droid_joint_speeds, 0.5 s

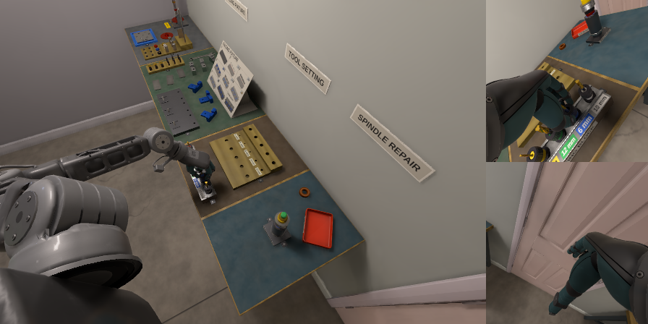R joints -1 70 49 135 85 -107 31, 344 -400 484, 0 0 -100, 100 0 0, 96, tips 15 -12 123, 21 106 124, 4 106 125, -13 107 122. L joints -61 37 43 115 84 -49 -50, 245 510 68, -1 0 -100, -92 40 1, 18, tips 15 -30 124, 24 -64 125, 5 -63 125, -10 -41 57. Torso joints 689. Base. Head 63 56. Camera 192 64 782, 25 50 -83, 89 -45 0

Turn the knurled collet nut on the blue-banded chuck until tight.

[0.00, 0.00, 0.00, 0.00, 0.00, 0.00, 0.00, 0.00, 0.000, 0.000, 0.000, 0.000, 0.000, 0.000, 0.000, 0.000, 0.000, 0.000, 0.000, 0.000, 0.42, 0.14, -0.09, -0.33, 0.19, -0.84, -1.01, 0.78, -0.002, 0.035, 0.010, 0.002, -0.021, 0.005, -0.001, -0.019, 0.006, 0.000, 0.000, 0.000, 0.001, 0.000, 0.000, 0.000, 0.00, 0.00]
